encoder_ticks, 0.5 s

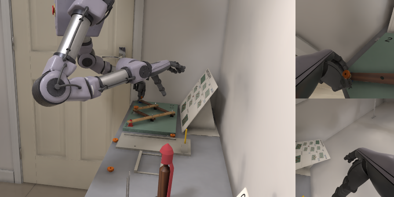R joints -35 30 140 -161 20 168, 351 -149 346, 70 8 -71, 60 48 64, 96, tips 15 -12 123, 26 105 124, 5 106 125, -16 106 122, -40 102 103. L joints 0 22 71 -11 -52 67, 423 533 59, 0 -1 -100, -54 -84 1, 28, tips 16 -25 125, 22 -68 125, 5 -68 125, -11 -41 61, -27 -38 55. Torso joints 579. Base. Camera -109 -1347 690, 28 91 -31, 96 -28 6
1645,2386,3646,212,2281,3963,96,15,-12,123,26,105,124,5,106,125,-16,106,122,-40,102,103,2046,2302,2853,1920,1453,2811,28,16,-25,125,22,-68,125,5,-68,125,-11,-41,61,-27,-38,55,579,0,0,2048

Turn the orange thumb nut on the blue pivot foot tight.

1645,2385,3644,216,2280,3958,96,15,-12,123,26,105,124,5,106,125,-16,106,122,-40,102,103,2297,2229,2553,1825,1122,3359,28,16,-25,125,22,-68,125,5,-68,125,-11,-40,65,-27,-38,59,579,0,0,2048
